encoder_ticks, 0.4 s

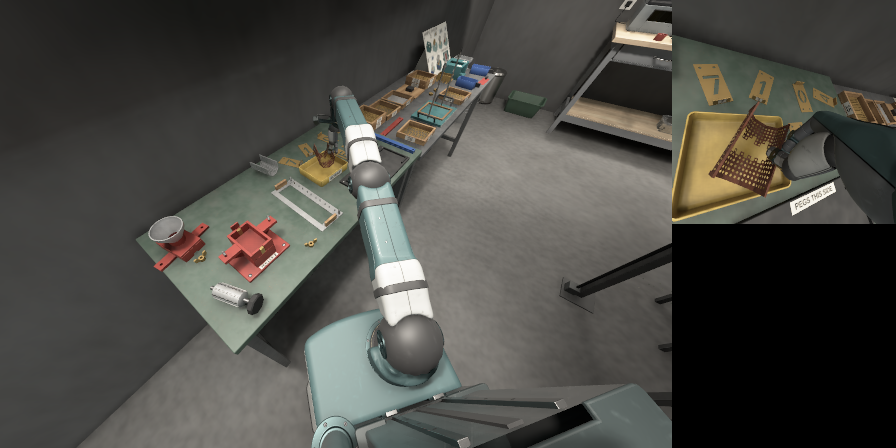R joints 5 68 22 70 5, 795 -41 91, -27 8 -96, 95 -15 -28, 0, tips 33 50 118, 21 45 120, 4 46 118. Torso joints 504. Base. Camera 13 154 648, 59 -15 -79, -25 -97 0
2101,2818,2296,2840,2107,0,33,50,118,21,45,120,4,46,118,504,0,0,2048

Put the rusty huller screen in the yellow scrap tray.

2102,2780,2443,2739,2152,0,1,58,113,20,41,118,5,47,118,504,0,0,2048
